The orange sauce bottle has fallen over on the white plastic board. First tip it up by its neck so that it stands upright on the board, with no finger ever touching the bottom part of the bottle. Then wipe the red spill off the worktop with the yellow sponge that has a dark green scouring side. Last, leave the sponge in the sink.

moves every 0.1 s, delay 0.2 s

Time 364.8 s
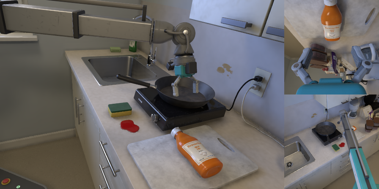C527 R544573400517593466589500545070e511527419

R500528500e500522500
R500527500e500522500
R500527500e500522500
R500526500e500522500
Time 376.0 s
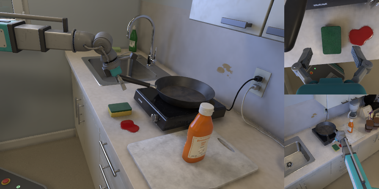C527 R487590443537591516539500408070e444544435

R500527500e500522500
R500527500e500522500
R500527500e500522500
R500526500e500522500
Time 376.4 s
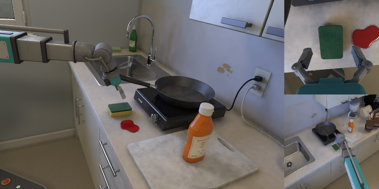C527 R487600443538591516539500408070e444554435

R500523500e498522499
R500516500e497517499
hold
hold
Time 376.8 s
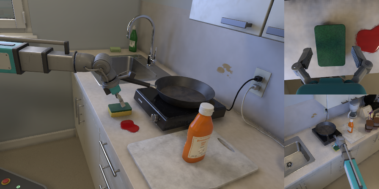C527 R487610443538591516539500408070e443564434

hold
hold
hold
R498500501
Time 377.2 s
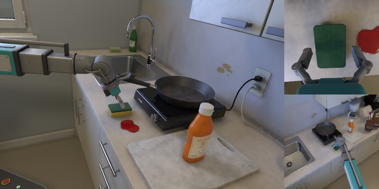C527 R487610443539591516539500408070e443566434

R497500501500501500500
R497500501
hold
hold
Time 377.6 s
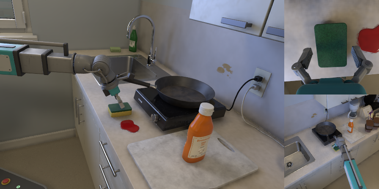C527 R486610443539591516538500408070e442566435

hold
R500503500
R500509500e500509500
R500516500e500516500
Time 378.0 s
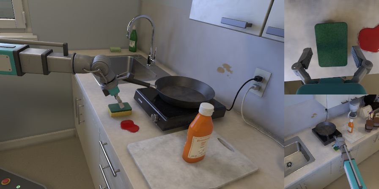C527 R486611443539591516538500408070e442566435

R500519500e500520500
R500517500e500517500
R500510500e500510500
hold
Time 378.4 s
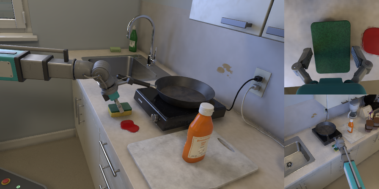C527 R486617443539591516538500408070e442572435

hold
R500499500500500500480
hold
hold
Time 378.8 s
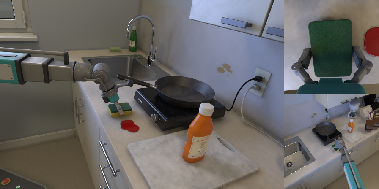C527 R486619443539591516538500408070e442575435

hold
hold
hold
R501500500500500500494
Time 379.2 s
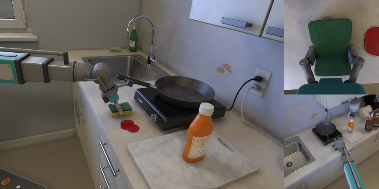C527 R486619443539591516538500408053e442574435

hold
hold
R501500500500500500490
hold
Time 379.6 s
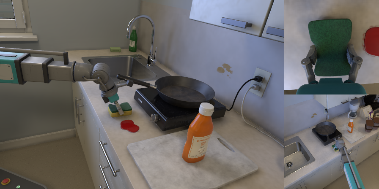C527 R486619443539591516538500408050e442574435

R500500501500500500504
hold
hold
R501500500500500500494
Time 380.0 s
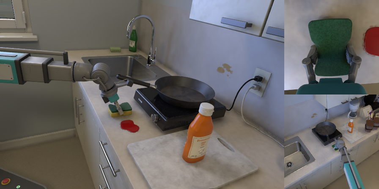C527 R486619443539590516538500408051e442574435

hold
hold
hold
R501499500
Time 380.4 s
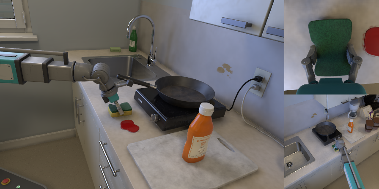C527 R486619443540590516538500408050e442574435

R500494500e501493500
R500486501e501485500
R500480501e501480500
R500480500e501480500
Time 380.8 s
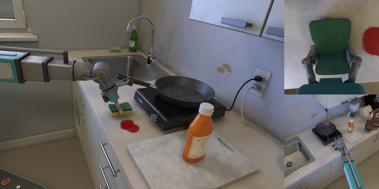C527 R486617443539590516538500408049e442574435

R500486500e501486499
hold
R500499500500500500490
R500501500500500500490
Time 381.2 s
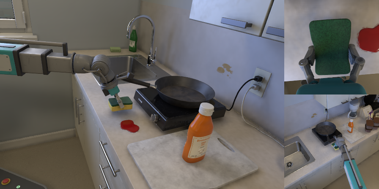C527 R486610443539591516538500408057e442566435

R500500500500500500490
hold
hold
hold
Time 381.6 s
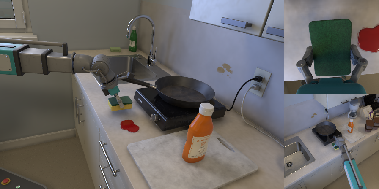C527 R486610443539591516538500408062e442566435

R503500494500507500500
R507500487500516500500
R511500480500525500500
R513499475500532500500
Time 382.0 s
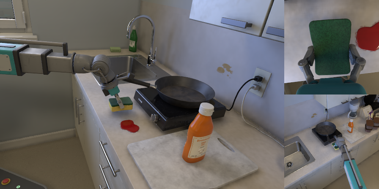C527 R487610442540591513531500405054e442566435

R514499473500535500500
R515500473500535500500
R515500473500535500500
R514500474500535500500
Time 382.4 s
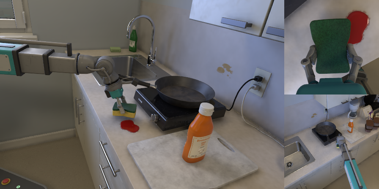C527 R492610431542591494485500401051e446566434

R510500479500529500500
R507500485499521500500
R504500492499511500500
R502500497
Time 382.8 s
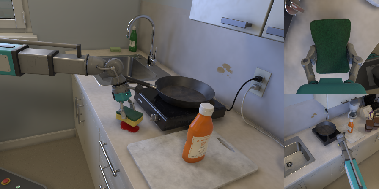C527 R497610421535591476443500418051e455566432

hold
hold
hold
R500505500e499505500
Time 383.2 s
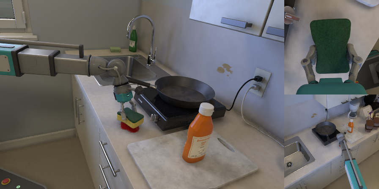C527 R498610419533591473438500422051e457566432

R500513500e499513500
R500520500e499520500
R500521500e499521500
R500517500e499517500
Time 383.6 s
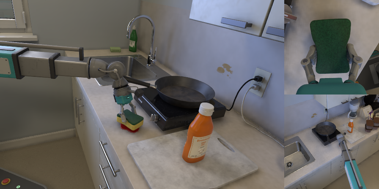C527 R498614419533591473438500421051e457568432

R500509500e499509500
hold
hold
R500500500501500500496
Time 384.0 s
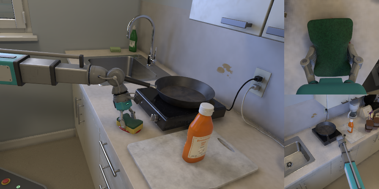C527 R498619419533590473438500421052e457575432

hold
R500500500500500500500
R499500501
R498500502
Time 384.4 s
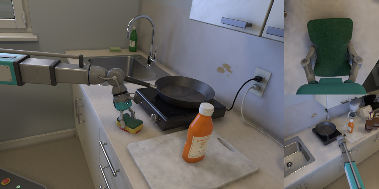C527 R498619419534590474438500421051e457575432

R499500502500500500496
R500501503500500501508
R502501502500500501490
R503500500500500499509
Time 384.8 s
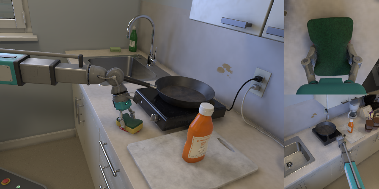C527 R498619420534590473438500421050e456575433

R502495498496500494500
R500489497492500489506
R498484495490500486500
R495483491490499487507
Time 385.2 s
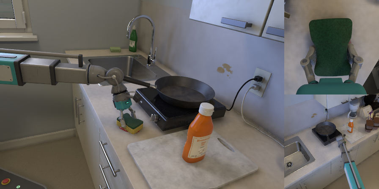C527 R498618419538587470438500422052e456575433

R493490487494500492510
R491498485499500499500
R493508489504500506490
R496514495508500511490
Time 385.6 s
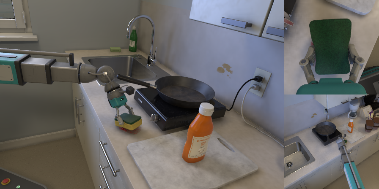C527 R496613415550577461438500422057e447575434

R499515499510500513500
R499513500509500512500
R501507501506500507500
R504503501502500503496
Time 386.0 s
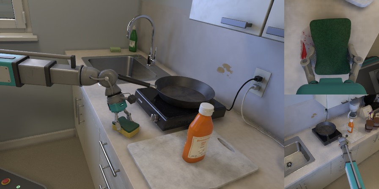C527 R494618413537588471438500421052e450575428

R504501503500500501495
R502501506
R498500507
R495500509500500500490
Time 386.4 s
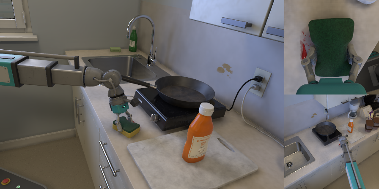C527 R495619414533590473438499421050e454575427

R494500512501500500490
R494500514501500500504
R499500514500500500506
R504500513
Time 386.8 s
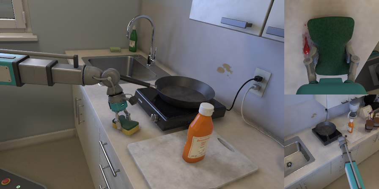C527 R493619417533590474438500421044e453575430

R507500510501501500496
R507499508500500499500
R507495506496500494500
R507489503492500489500
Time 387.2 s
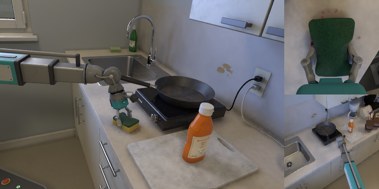C527 R495619422533590473438500422051e453575434

R509484502490500486490
R512483504490500487500
R511491507494500493505
R508500508500500500507
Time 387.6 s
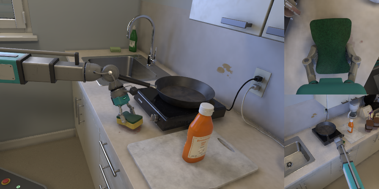C527 R498615423547581463438500421045e451575439

R504508506505500506500
R500513504509500511497
R500514501510500512500
R501511500508500511500
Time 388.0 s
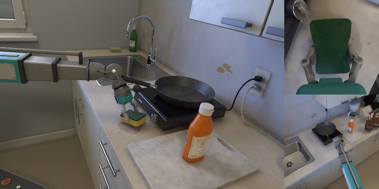C527 R501615426544582465438500421051e454575442

R500507501505500507500
R499503501
R498501499
R498501496
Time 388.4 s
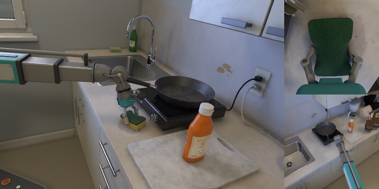C527 R501619426533590473438500422052e460575438

R500500495
R502500494
R503500494
R503500493
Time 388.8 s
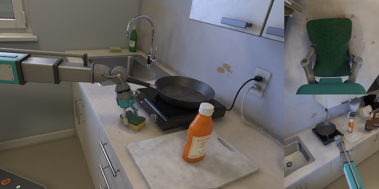C527 R501619425533590474438500421051e459575437

R505500490
R505500486
R501500487
R495500489
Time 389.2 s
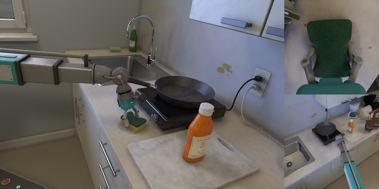C527 R502619422533591474438500421051e461575435

R491500491
R488500492
R485500496
R482500501
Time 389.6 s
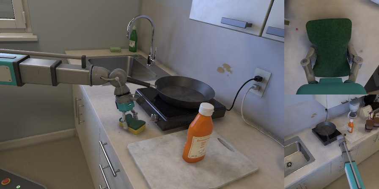C527 R500619418533591474438500421051e459575431

R479500508
R477500513
R476500516
R477500518
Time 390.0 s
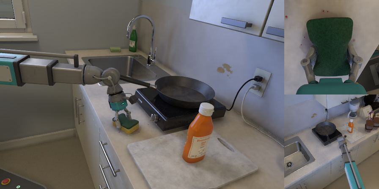C527 R492619419533590474438500421051e452575432

R480500517
R485500513
R491500508
hold
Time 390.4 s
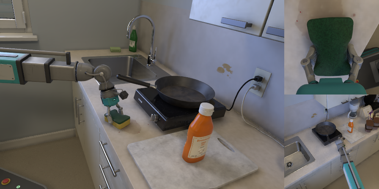C527 R484619426534590473438500422051e443575437

hold
hold
R500498501
R500491501e500491500
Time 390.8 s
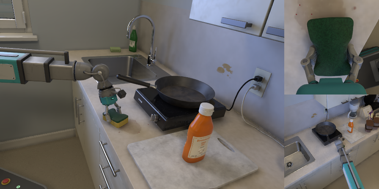C527 R482619427534590473438500421051e441575439

R499483500e499483500
R499477500e499479500
R500477500e500477499
R501482500e501482500
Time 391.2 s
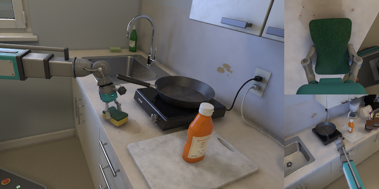C527 R482615427533590473438500422051e441572439

hold
hold
hold
hold
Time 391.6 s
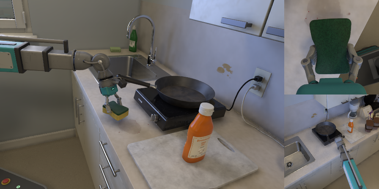C527 R482609427533591473438500422050e441564439

hold
R492499509500497500500
R485499519500494500500
R478499532500492500500
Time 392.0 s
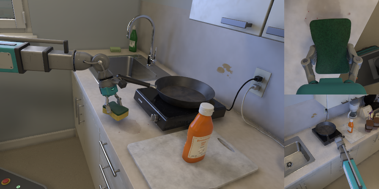C527 R482609428533590474438500421050e441565439

R476500542500490500500
R477500548500488500500
R482500550500488500500
R488501552501488500500
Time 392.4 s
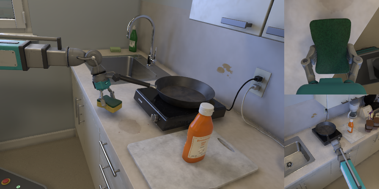C527 R473609443537590478449500414050e432564448

R493501553501489500500
R497500554500489500500
R501500554500490500500
R503500554501490501500
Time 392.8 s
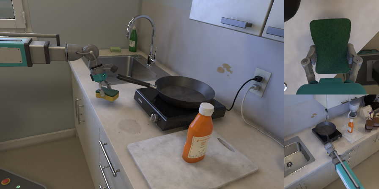C527 R468609465540590485465500406050e425565463

R505500554501490501500
R506500554500490500500
R507500554500491500500
R508501553501491501500
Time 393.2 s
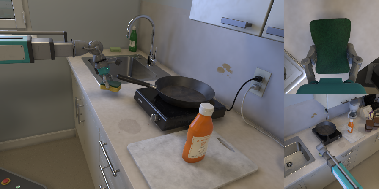C527 R470609488541591491479499402050e427564481

R509502553501491502500
R509503553501492504500
R509504552501492507500
R508505552501492509500
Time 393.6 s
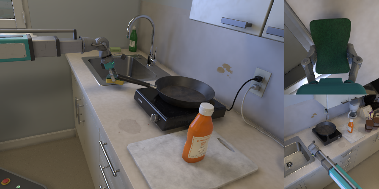C527 R473609511540592496492499400050e431565499

R508505552500492509500
R508505553500492509500
R508504553500492509500
R508503552500492508500
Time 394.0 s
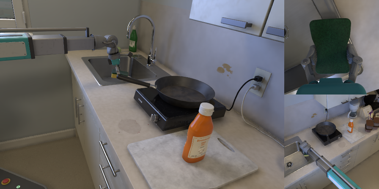C527 R477611534529596500503499400050e441564518

R508502550499492506500
R506501542500493504500
R504500530500495502500
R502499515
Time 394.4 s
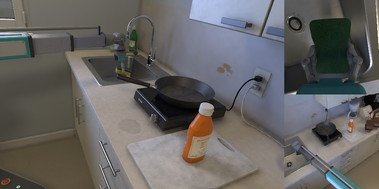C527 R481613556518598502515499401050e451565538

hold
hold
hold
R500500500
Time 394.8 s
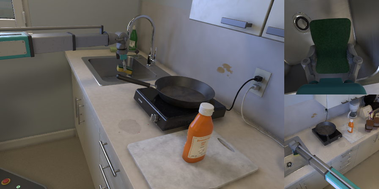C527 R481613562517598503518499402050e453565545

R500502500
R500508500e500508500
R500514500e500515500
R500520500e500519500
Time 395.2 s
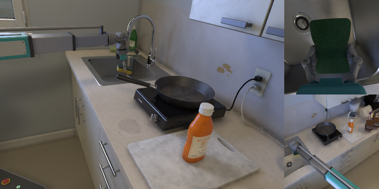C527 R481613562517598503518500402050e453565545

R500525500e501522500
R500529500e502523500
R500529500e501522500
R500528500e500522500
